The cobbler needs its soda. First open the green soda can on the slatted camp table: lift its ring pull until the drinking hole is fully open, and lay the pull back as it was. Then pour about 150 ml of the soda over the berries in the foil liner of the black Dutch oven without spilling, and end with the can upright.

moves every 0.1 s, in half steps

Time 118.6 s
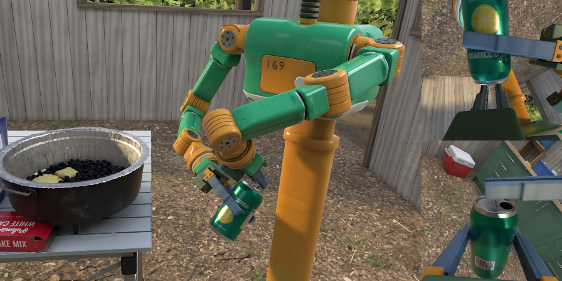C521 R528607414555535424450440437065e500578510 L537594426541569560430482569012e558539409

L498492493
L498492495
L498494495
hold
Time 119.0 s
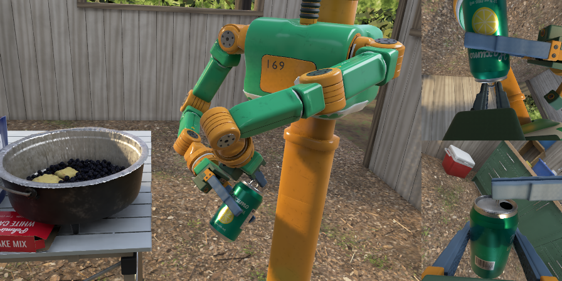C521 R528607414554535424450440437065e500578510 L536593425541569560430482569012e556539411

hold
hold
L503498499499500502510
L503498499499500502507
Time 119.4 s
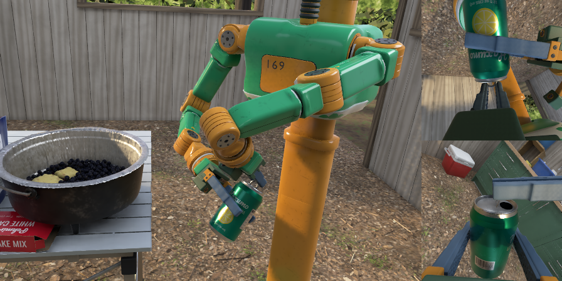C521 R528608414554535424450440437065e500578510 L536593425540569560430481569018e556539412

hold
hold
R504500501501500498500 L503496499
R505502504507502494500 L501494498
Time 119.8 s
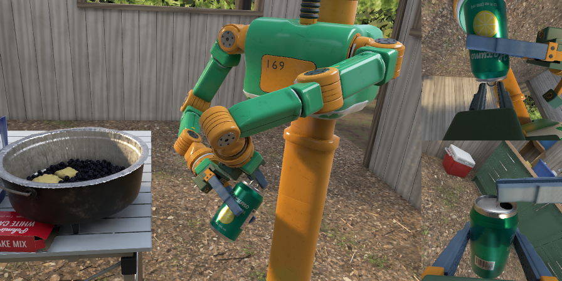C521 R528608415555535424451440437065e500578510 L535592424540570560430481569019e555539412

R504502506507502492500 L503494499
L504498501
hold
hold
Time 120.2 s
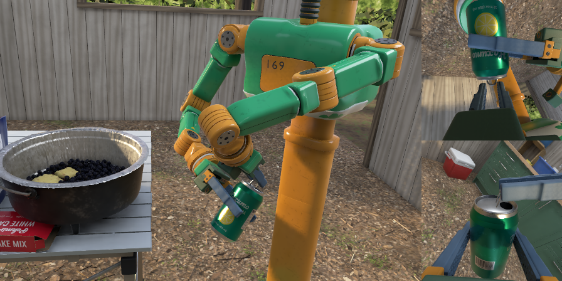C521 R529608415555536425448444436065e500578511 L535592424540570560430481569019e554539414

hold
hold
hold
R504498501
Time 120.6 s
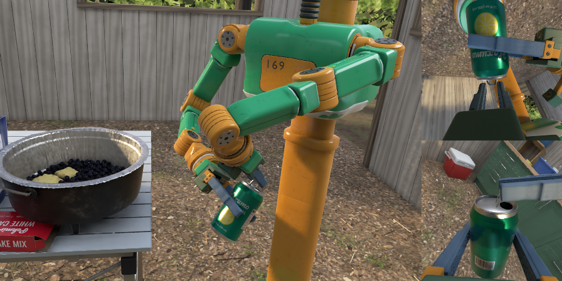C521 R529608415555536425448444436065e500578511 L535592424540570560430481569019e554539414

hold
hold
R502498501
hold
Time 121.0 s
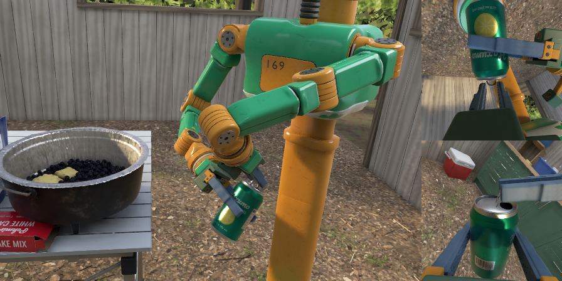C521 R529608415555536425448444436065e500578511 L535592424540570560430481569019e554539414

R504500501503500499500
R509508510508502490500 L504500501497500501500
R514518518515504482500 L504502501495498502488
R516516519520506480500 L502502501
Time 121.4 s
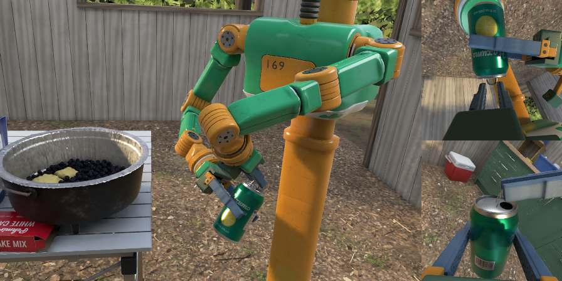C521 R530610417557536426443451433065e500578511 L535592424540571558430482569013e556538412

R514510514521506478500 L501500498497498503500
R511504511521504478500 L499500497496498505500
R511504511522504476500 L501502498496500505500
R513502511521506478500 L506504502496500505500
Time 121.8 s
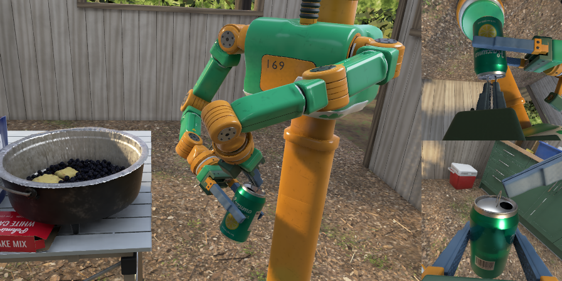C521 R532612419560538430435472429065e500578511 L534592423537573557430482569004e557537410

R513502511519506477500 L511504511496500505500
R511500511519504479500 L514504514497498503500
R510500508517504483500 L514506514497498503500e520490480
R509498505511504487500 L514510514e518490486
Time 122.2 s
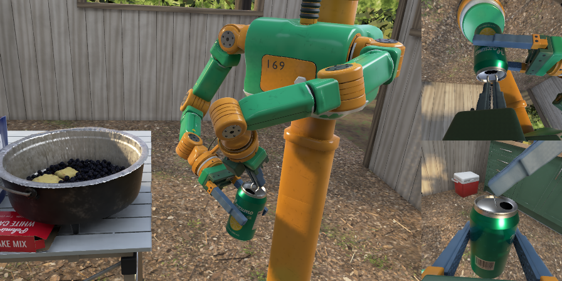C521 R534612421563538433430492429065e499577511 L536593425535576555430482569004e563535404

R507498505507502492500 L512510513
R503498503504500495500 L508512512
L505512508
L504508506
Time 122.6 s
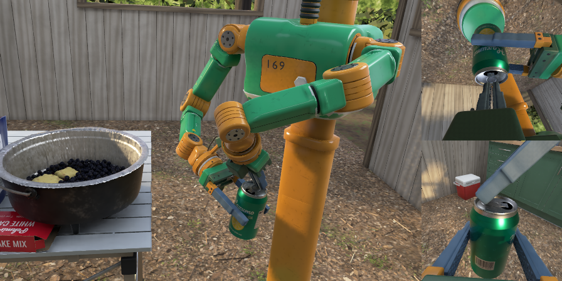C521 R535612422564538434429498430065e499577511 L537596427535576555430482569004e564535403

L503504503499500502500
hold
hold
L503478493
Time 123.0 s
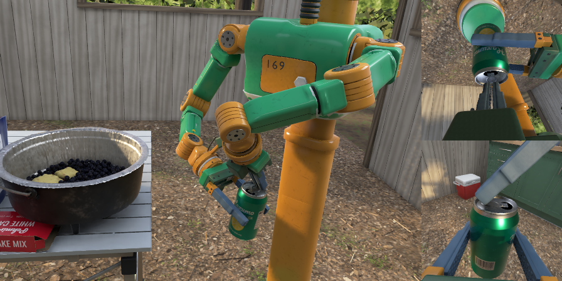C521 R535612422564538434429498430065e499577511 L538596427534576555430482569004e564535403

R497494501 L509454482497500501500
R484482509497504497500 L529444462493498508500
R465464514492508493500 L554450443486496514500
R447444521488512491500 L573462431482496519500
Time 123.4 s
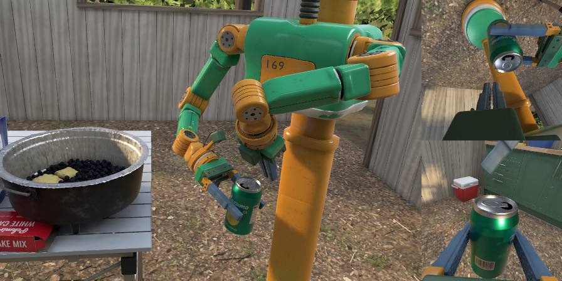C521 R532610423564536432427498431065e498576514 L541587422531579552430482569004e574527397

R433430524487514489500 L580474430481496521500
R423424522487518489500 L579480432481496521500
R420424519488520491500e491476540 L573482436482496519500e602476496
R420426514491524495500 L558484447484498513500
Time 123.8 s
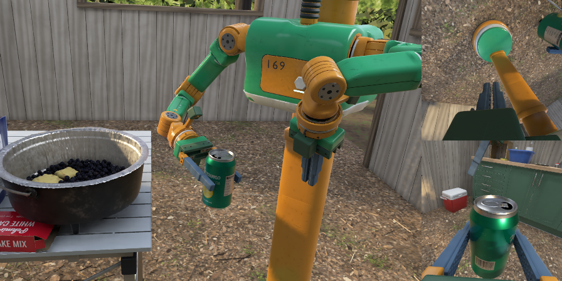C521 R516594428556525421419498441065e495570524 L558582407514590541430479568004e599521393

R418426512495528496500 L545488461488500508500
R415424509497530497500 L525494479
R415424509498530499500
R411430509498532499500 L503500499
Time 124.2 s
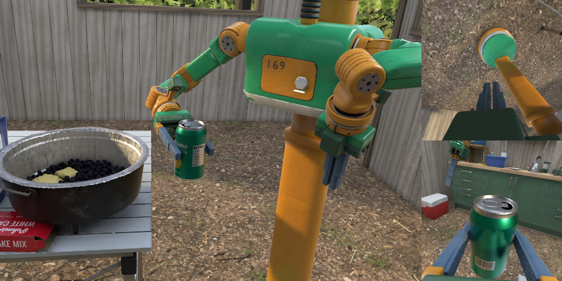C521 R501580429542523412410498456065e491562531 L564580402510592537431480569004e606520394

R408436512498532499500 L502500501498500499500
R401448518497534501500
R395464524499536502500
R391480529500536500500
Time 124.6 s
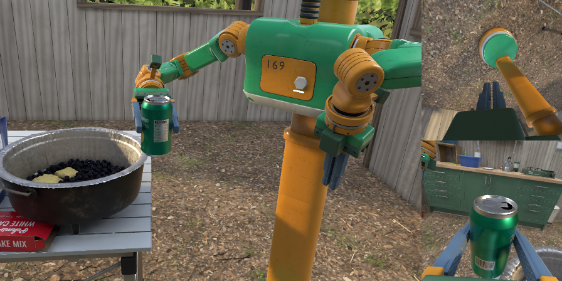C521 R478568433519523404402498480065e490555536 L564580401510593536431480569004e606520394

R390492531498534499500
R389500533498534499500
R388504535500536500500
R392504536502534501500
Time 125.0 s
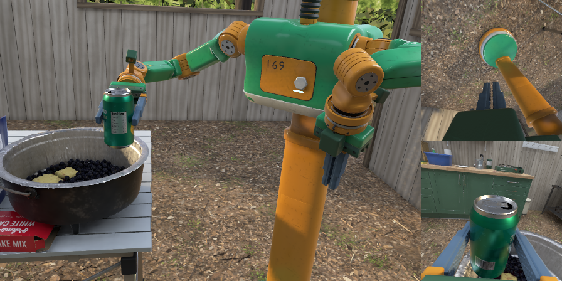C521 R455567439497522403400499503065e491555537 L564580401510593536431480569004e606520394

R399502535501532503500
R419502527499526502500
R441502520500520500500
R467502513500512500500
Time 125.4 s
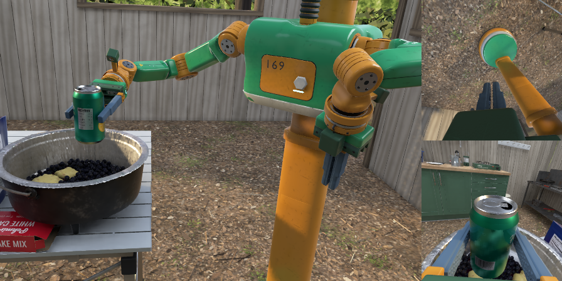C521 R438568445480522405402499521065e489555536 L564580402510593536431481569004e606520394

hold
hold
hold
hold
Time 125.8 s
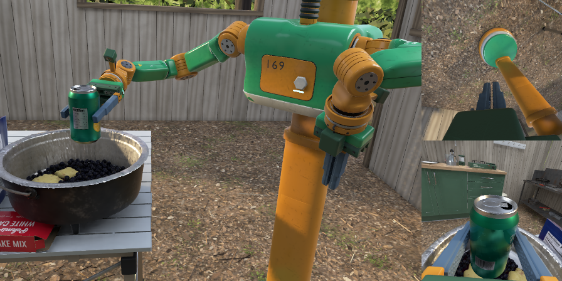C521 R436568446477522405403498523065e489555536 L564580402510593536431481569004e606520394

hold
L503500499
hold
L504500500
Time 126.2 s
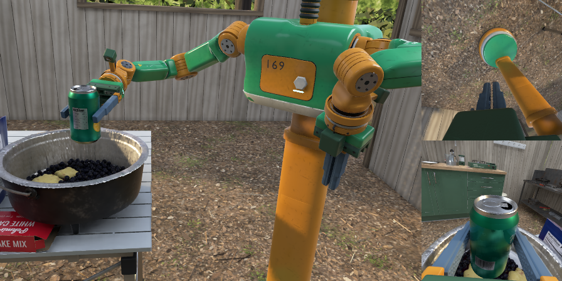C521 R436568446477522405403498523065e489555536 L564580401510593536431481569004e606520394

hold
hold
R510500495500504489500
R516504491498506478500
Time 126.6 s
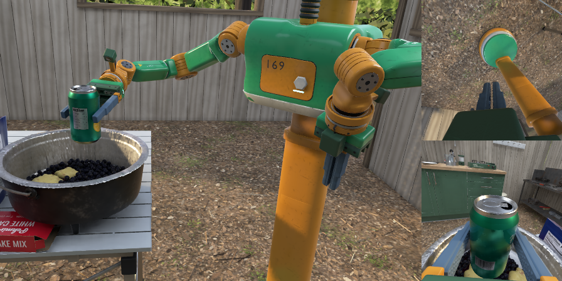C521 R437568445477523405403501524065e489555536 L564580401510593536431481569004e606520394

R520508493494504470500
R520510497492502465500
R520512499491500462500
R518510498490500464500
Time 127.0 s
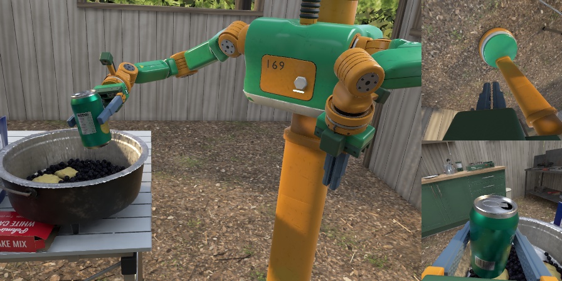C521 R440570444480523405406522525065e489554536 L564580401510593536431481569004e606520394

R517508496490500464500
R517508496490500464500
R516510497490500464500
R513516499490500464500
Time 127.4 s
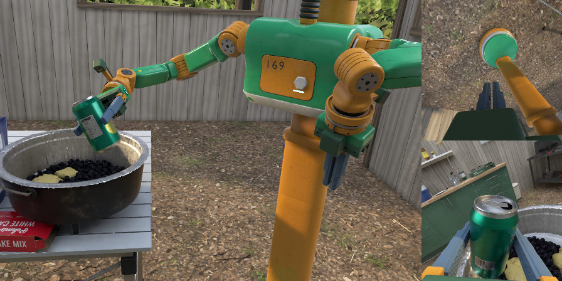C521 R443573443487520403417551522065e489556535 L564580401510593536431481569004e606520394

R513518499491500462500
R511518498491502462500
R509516499490502464500
R509516499491500467500
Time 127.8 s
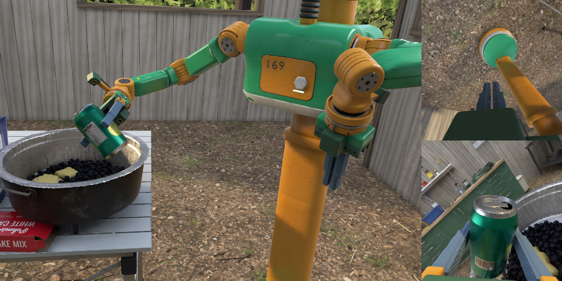C521 R445577442491516402434573518065e490559533 L564580401510593536431481569004e606520394

R506514500492500469500
R504510500493500474500
R504506501
R504500501500500496500
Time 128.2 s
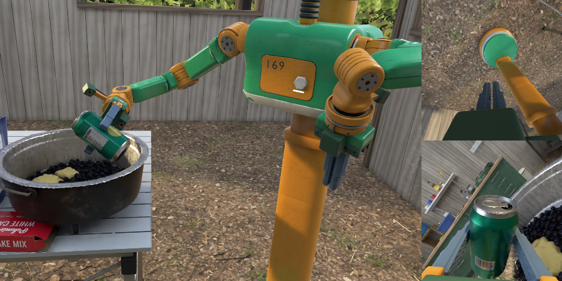C521 R446579442494512401448584514065e490561531 L564580401510593536431481569004e606520394

hold
hold
hold
hold
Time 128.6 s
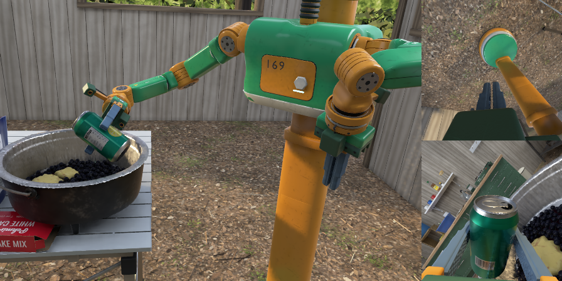C521 R446579442494513401448584514065e490561531 L564580401510593536431481569004e606520394

R502500501497500490500
R504498501494500481500
R504496501491500477500
R502494501493500478500
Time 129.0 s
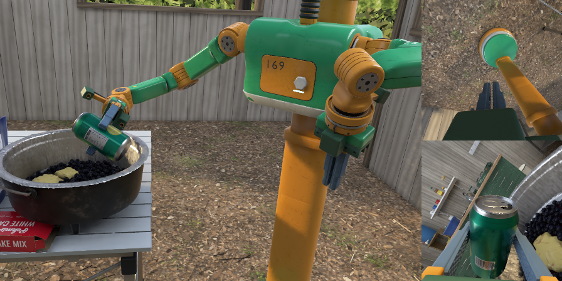C521 R446579442496510401458590511065e490561530 L564580401510593536431481569004e606520394

R502492501495500479500
R502492501496500481500
R502494501496502488500
hold
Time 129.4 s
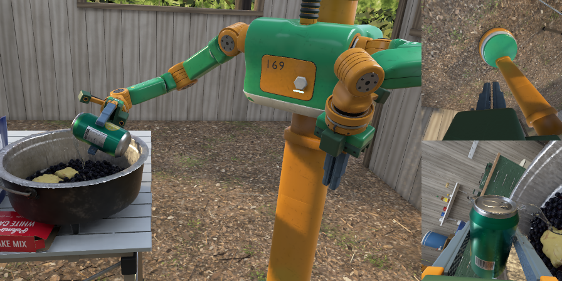C521 R446578442496507400469595508065e489561530 L564580401510593536431481569004e606520394

hold
R504498500
hold
R504498501499498497500
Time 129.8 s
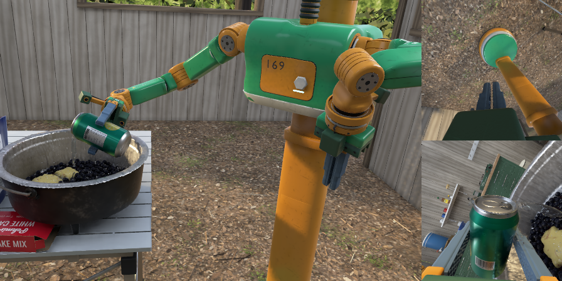C521 R446578442496507400470595508065e489561530 L564580401510593536431481569004e606520394

R501496503496498488500
R499492502494500481500
R500492500495502479500
R502494501494502481500
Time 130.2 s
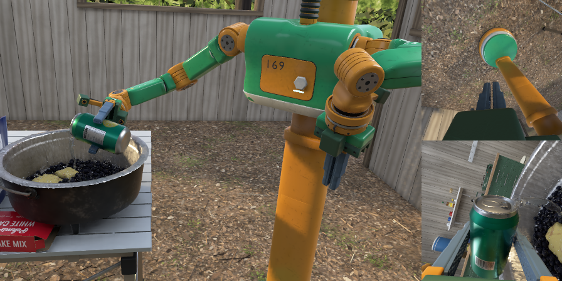C521 R445577442497504400481598505065e489561529 L564580401510593536431481569004e606520394

R501494503494500481500
R499494502495500485500
hold
hold
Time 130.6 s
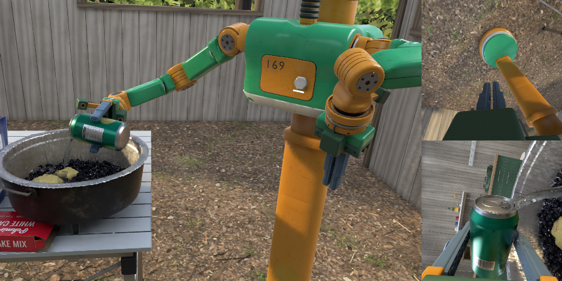C521 R445577443497502400491600502064e489562528 L564580401510593536431481569004e606520394

hold
hold
hold
hold
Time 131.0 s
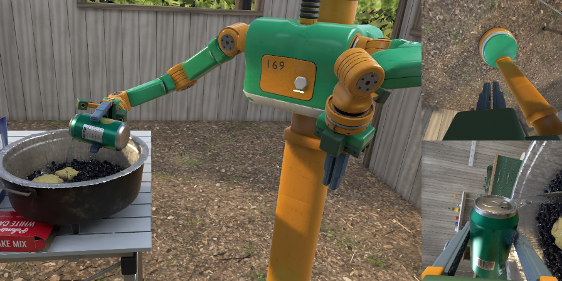C521 R445577443497502400491600502064e489562528 L564580401510593536431481569004e606520394

hold
hold
hold
hold
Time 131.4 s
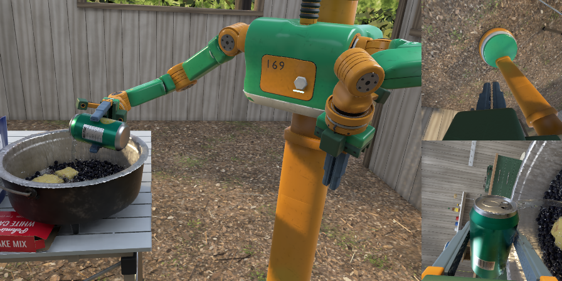C521 R445577443497502400491600502064e489562528 L564580401510593536431481569004e606520394

hold
hold
hold
hold
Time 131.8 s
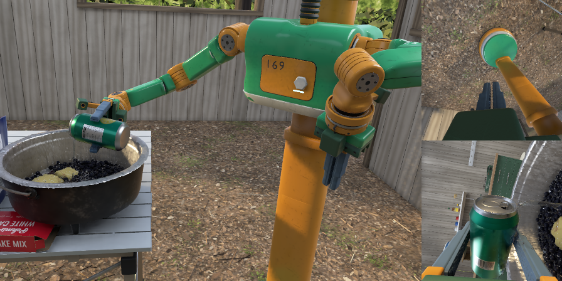C521 R445577443497502400491600502064e489562528 L564580401510593536431481569004e606520394

hold
hold
hold
hold
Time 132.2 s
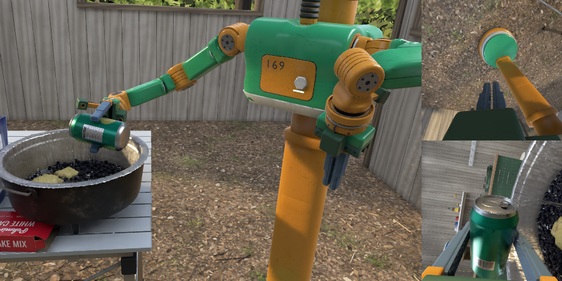C521 R445577443497502400491600502064e489562528 L564580401510593536431481569004e606520394

hold
hold
hold
hold
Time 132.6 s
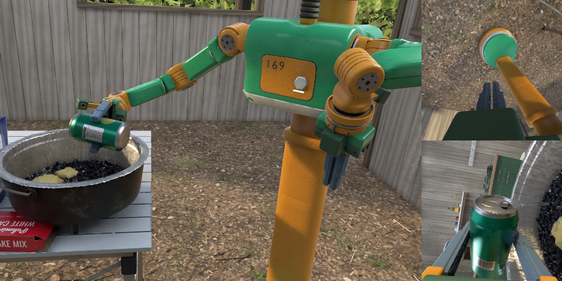C521 R445577443497502400491600502064e489562528 L564580401510593536431481569004e606520394

hold
hold
hold
hold
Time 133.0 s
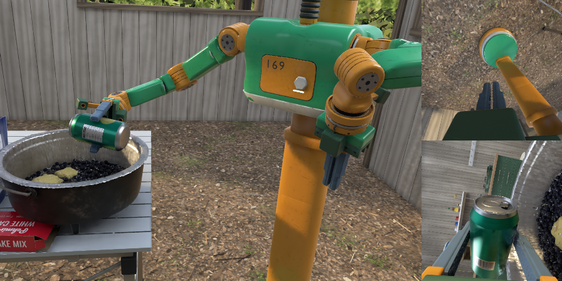C521 R445577443497502400491600502064e489562528 L564580401510593536431481569004e606520394

hold
hold
hold
hold
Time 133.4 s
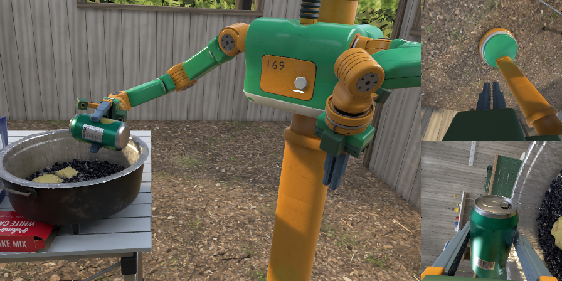C521 R445577443497502400491600502064e489562528 L564580401510593536431481569004e606520394

hold
hold
hold
hold
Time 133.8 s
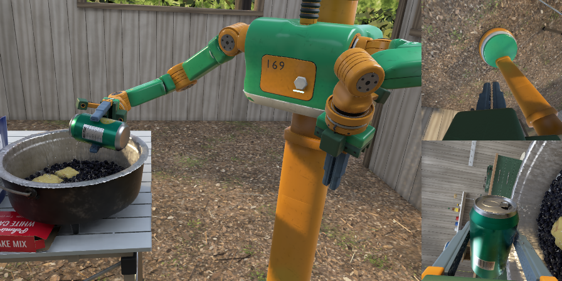C521 R445577443497502400491600502064e489562528 L564580401510593536431481569004e606520394

hold
hold
hold
hold
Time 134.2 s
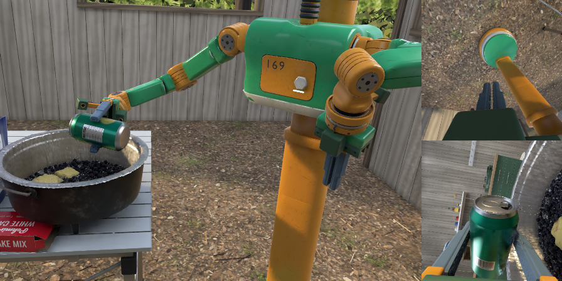C521 R445577443497502400491600502064e489562528 L564580401510593536431481569004e606520394

hold
hold
hold
hold
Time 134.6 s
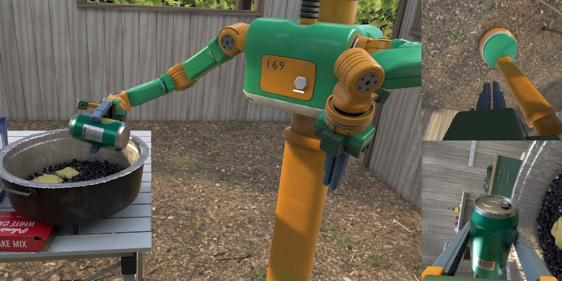C521 R445577443497502400491600502064e489562528 L564580401510593536431481569004e606520394

hold
hold
hold
hold
